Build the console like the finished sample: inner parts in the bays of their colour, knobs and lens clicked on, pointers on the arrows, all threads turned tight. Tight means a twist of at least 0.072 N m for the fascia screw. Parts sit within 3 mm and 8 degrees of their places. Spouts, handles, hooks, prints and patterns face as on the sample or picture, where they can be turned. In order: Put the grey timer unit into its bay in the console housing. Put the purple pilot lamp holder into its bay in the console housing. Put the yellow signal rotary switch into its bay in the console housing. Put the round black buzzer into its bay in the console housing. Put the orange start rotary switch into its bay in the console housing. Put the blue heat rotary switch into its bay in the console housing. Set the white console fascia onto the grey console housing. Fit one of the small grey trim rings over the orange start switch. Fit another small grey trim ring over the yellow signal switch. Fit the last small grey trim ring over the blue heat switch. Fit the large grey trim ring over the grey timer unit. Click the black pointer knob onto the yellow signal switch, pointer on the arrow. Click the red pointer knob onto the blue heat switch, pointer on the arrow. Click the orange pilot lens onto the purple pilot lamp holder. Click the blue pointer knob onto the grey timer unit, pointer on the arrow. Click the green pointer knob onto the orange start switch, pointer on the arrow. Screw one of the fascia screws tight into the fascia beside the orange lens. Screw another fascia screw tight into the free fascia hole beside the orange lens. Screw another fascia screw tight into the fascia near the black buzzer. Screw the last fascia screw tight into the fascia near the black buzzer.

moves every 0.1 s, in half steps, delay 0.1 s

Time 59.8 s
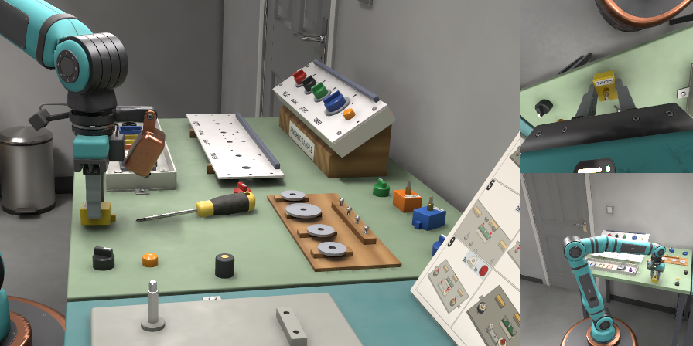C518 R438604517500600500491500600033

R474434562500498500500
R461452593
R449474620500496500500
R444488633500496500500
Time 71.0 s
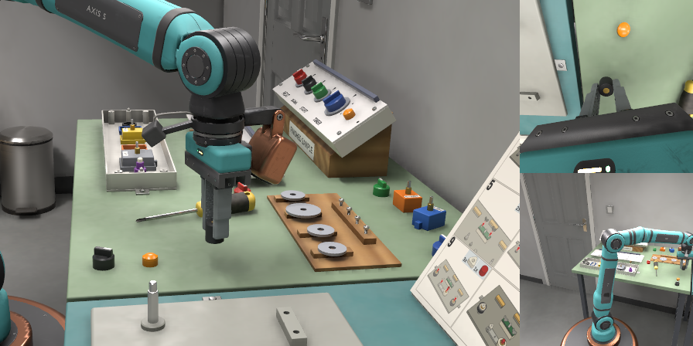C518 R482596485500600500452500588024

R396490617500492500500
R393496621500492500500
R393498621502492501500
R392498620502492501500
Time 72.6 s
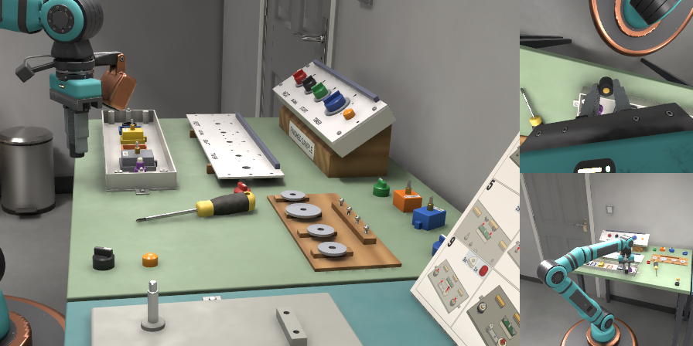C518 R419596567500600499436501577024

R489498600502494501500
R497496600502494501500
R505496602502494501500
R508498603503494500500
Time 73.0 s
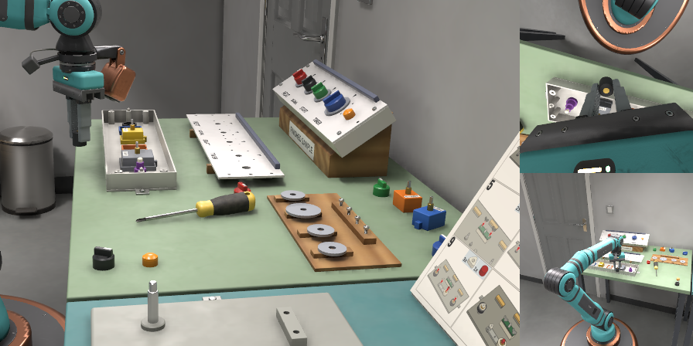C518 R417595584500600499434501575024

R512498607503494500500
R514498613503494500500
R516498618503494500500
R518498627503494500500
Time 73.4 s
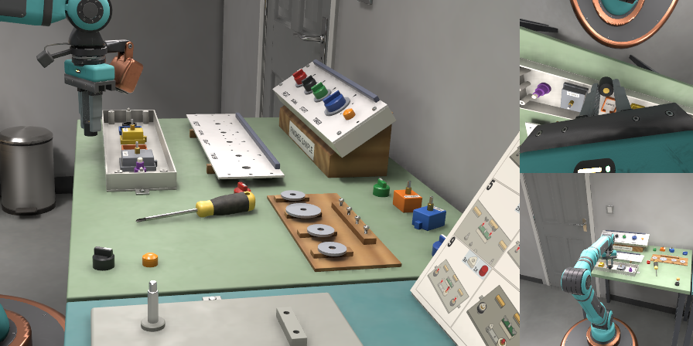C518 R419596603500600499431501572024

R518498637503492500500
R520498648501492501500
R521498657501492501500
R520498662501492501500
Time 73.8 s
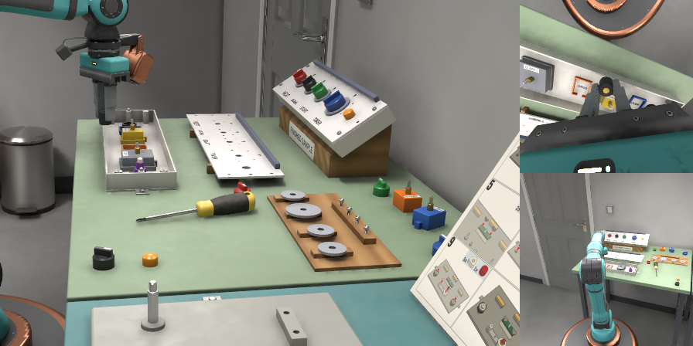C518 R422595629500600499427501569024

R519498660503492500500
R518502649503492500500
R517508633503492500500
R513522603
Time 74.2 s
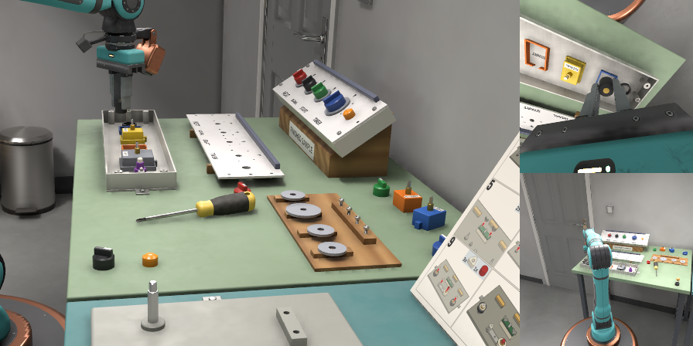C518 R425596652500600499424501565024

R508534574501496502500
R503536541500498500500
R501528520
R499514506
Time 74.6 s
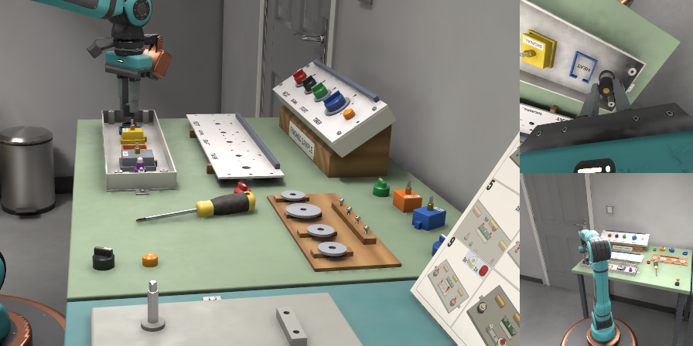C518 R426602665500600499423500564024

hold
R500500500
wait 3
R499498498
R499498496
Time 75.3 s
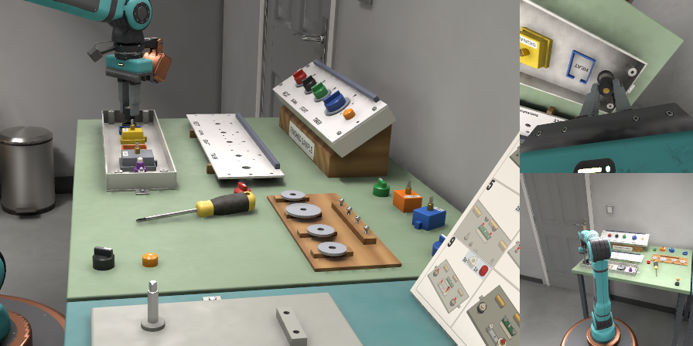C518 R426603665500600500423500563024

hold
R497498497
hold
hold
R499508498503500497500
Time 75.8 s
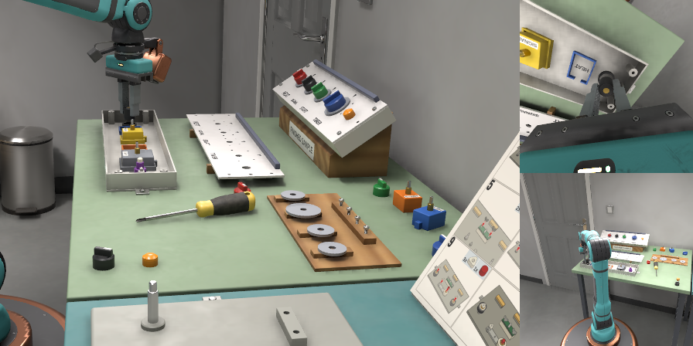C518 R426603665500600500423500563024

R499518498503500495500
R499524498
R497524500
R499516498
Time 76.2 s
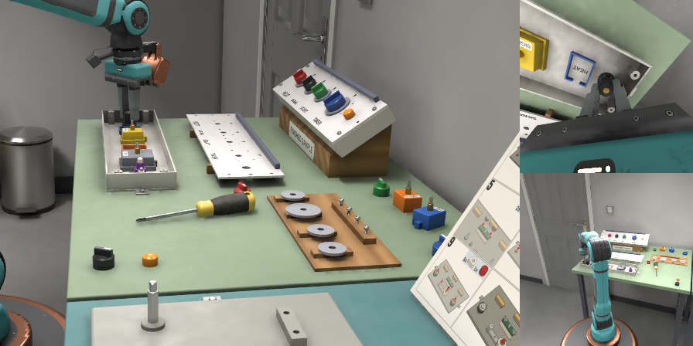C518 R427607665502600501423501563024

hold
hold
R499500498500500500510
hold
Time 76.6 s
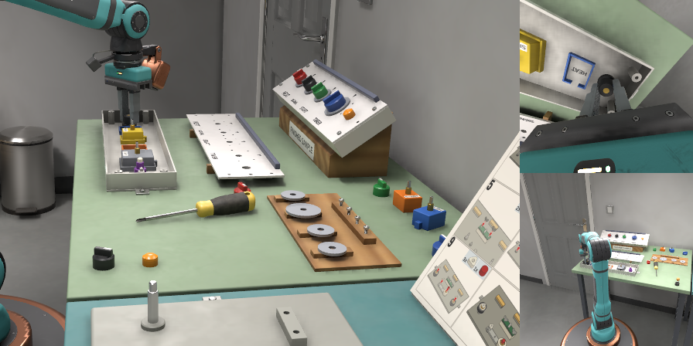C518 R427608665502600501423501564034

hold
hold
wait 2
R497484500
R499470498
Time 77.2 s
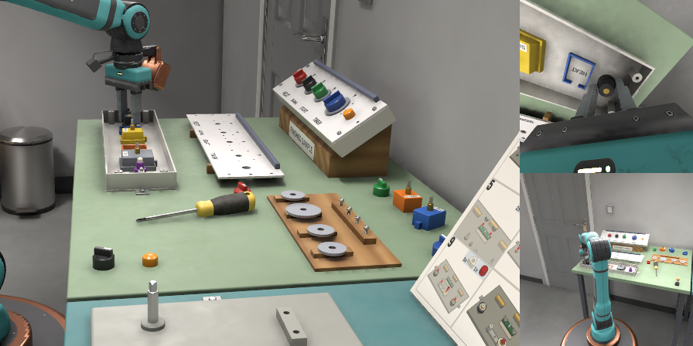C518 R427608665502600501423501564034

R502446493502498499500
R505432481502496499500
R516432450503490500500
R529444418503484500500
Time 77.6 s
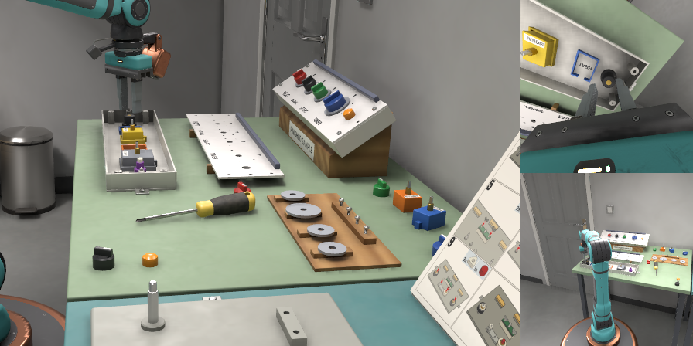C518 R428597662502600502421501562034

R543464386504478502500
R547480368506474501516
R550490361506472501500
R549494363504472500500
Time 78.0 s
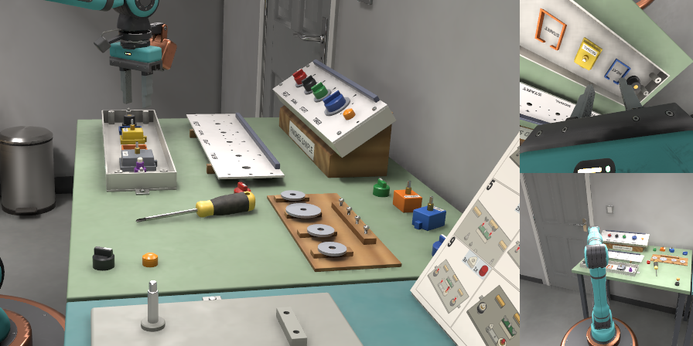C518 R436593641501600506413498549050

R551494367504472500500
R554494369504474500500
R562494371504474500500
R571496373504474498500
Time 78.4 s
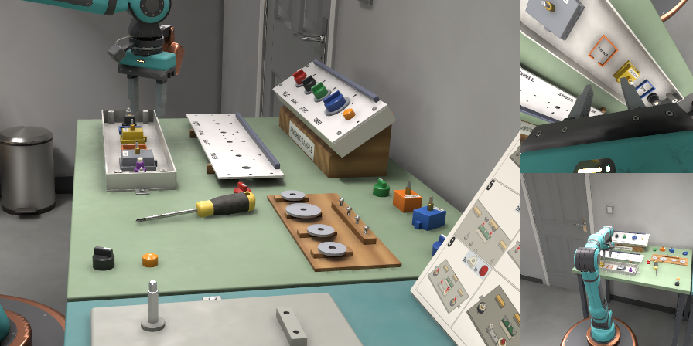C518 R445592618499599510406495534050

R584496380506474498500
R598496385506474498500
R609498393504476499500
R621498404504478499500
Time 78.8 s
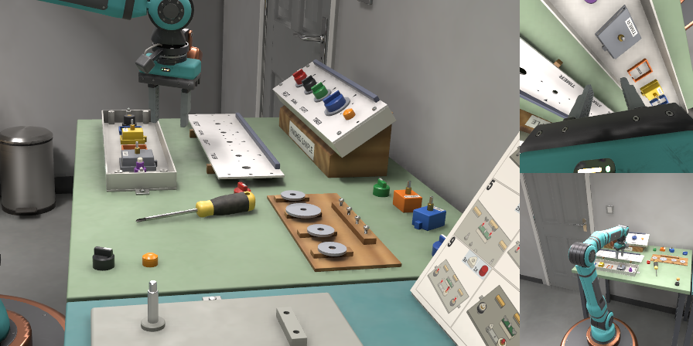C518 R462591598498599514402495519050

R630500416504480497500
R638500425504480497500
R643500433502482498500
R645500438502482498500
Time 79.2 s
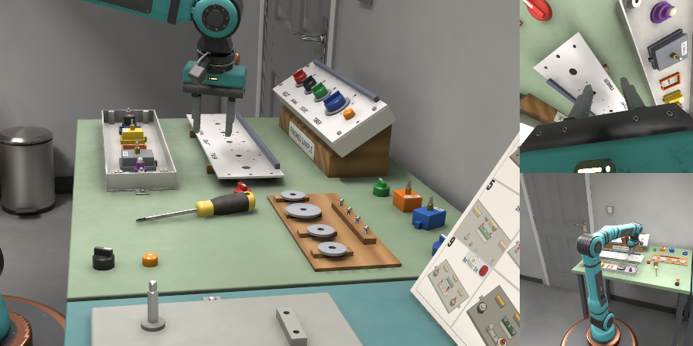C518 R485591584497599517400495507050

R644500438504484498500
R642498438504484498500
R641498438504484498500
R642498441504482498500
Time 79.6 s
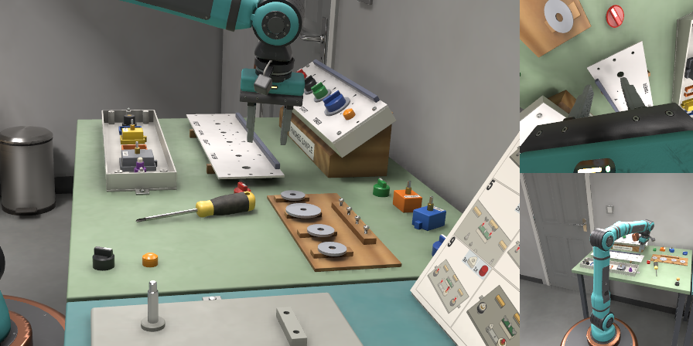C518 R511591573495598519400496497050

R642500441504484498500
R642500441504484496500
R640498440504484496500
R640498439504484496500
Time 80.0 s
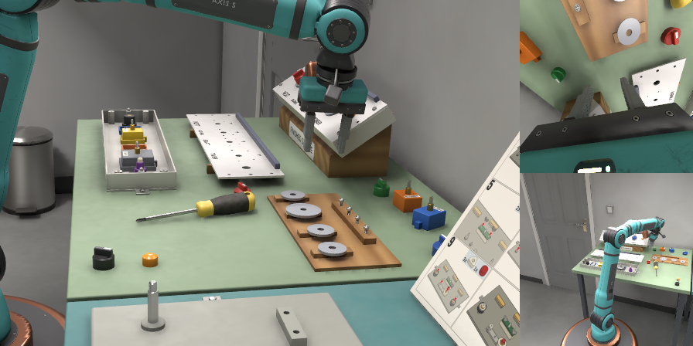C518 R533591564494598521401497488050

R633498444505484497500
R622500449505486497500
R602504458505488497500
R579510466502490498500
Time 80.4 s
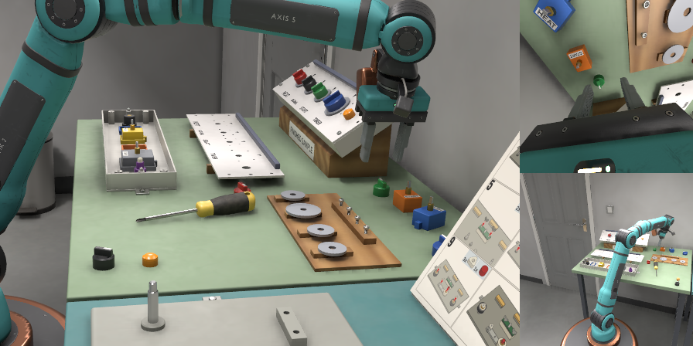C518 R556591554494597523402499478050

R555514476
R532516485500496498500
R514512495
R504506499
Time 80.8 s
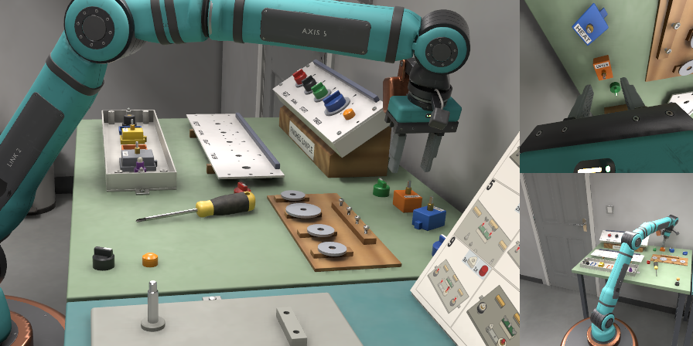C518 R566595549493597524403500474050

hold
hold
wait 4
R497496503
hold
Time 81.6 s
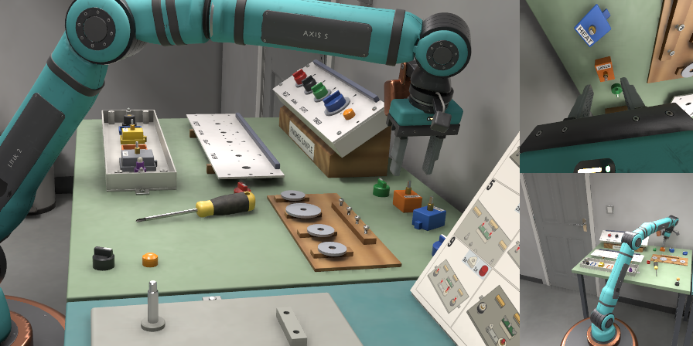C518 R566595549494597524403500474050

hold
hold
hold
R498514499
R498530499
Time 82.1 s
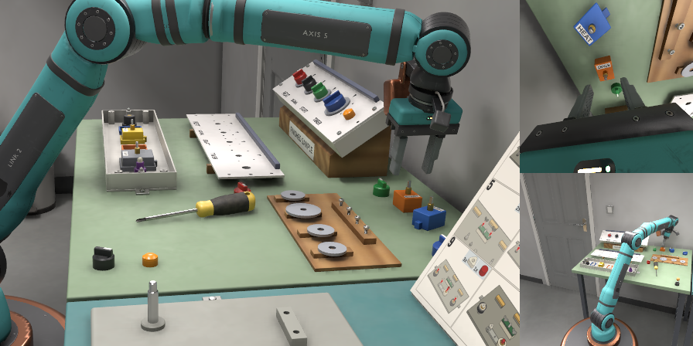C518 R566595550494597524403500474050

R498550499
R498556501
R498550501
R498536501
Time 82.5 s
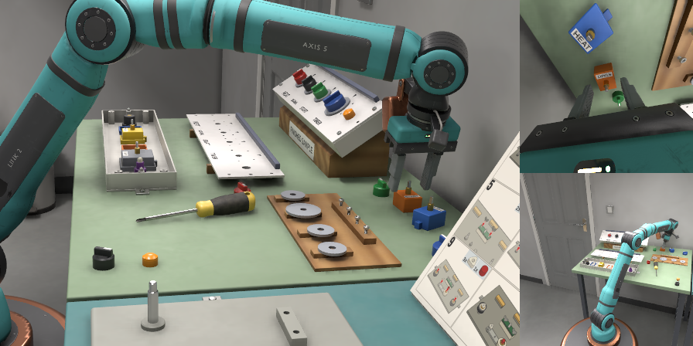C518 R566605550494597524403500474050

hold
R498506499
hold
R498498501500500500460
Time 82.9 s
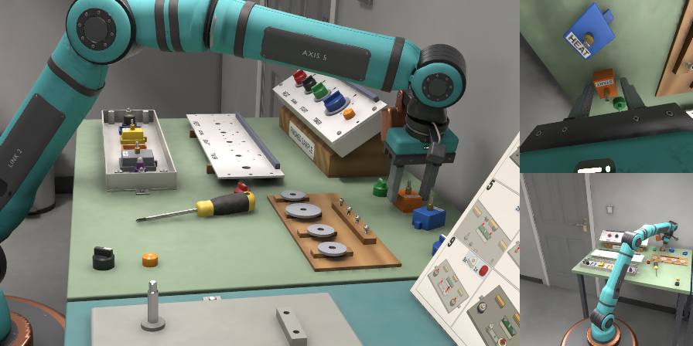C518 R566607549494597524403500474050

R498496501500500500460
R498496501500500500460
R500496500500500500490
R500498500500500500490
R499498502500500500490
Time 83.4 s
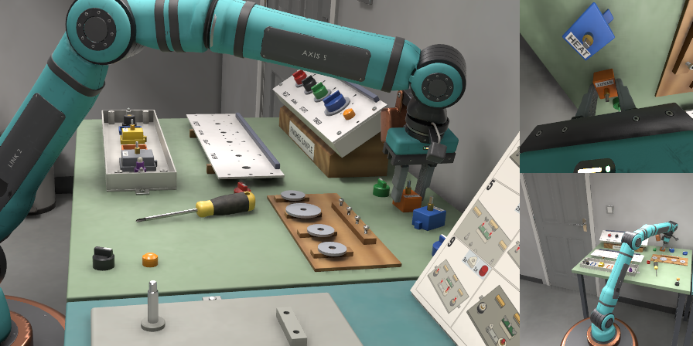C518 R566607549493597524403500474033

R498498501
hold
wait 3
R498484501
R496468501500502500500
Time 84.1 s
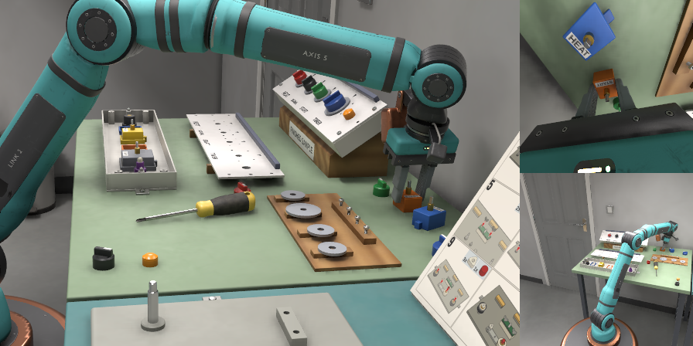C518 R566607550493597524403500474033

R484444506498504499500
R466430510498508499500
R436434523496516499500
R406450533496526501500
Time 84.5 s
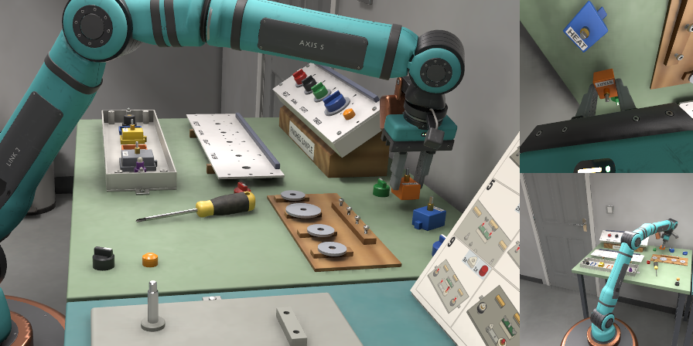C518 R563599551494597524403500477033

R378472543496534501500
R362486545496538501500
R358494548496538502500
R355498548496538502500
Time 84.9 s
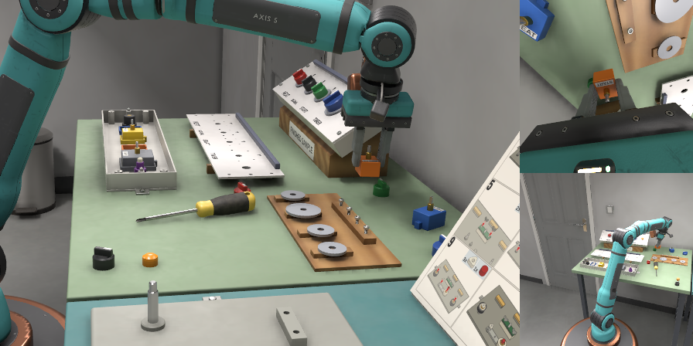C518 R545594557498598522400499494033

R356498549496538502500
R355498547496540500500
R355496548496540500500
R355496551496540501500
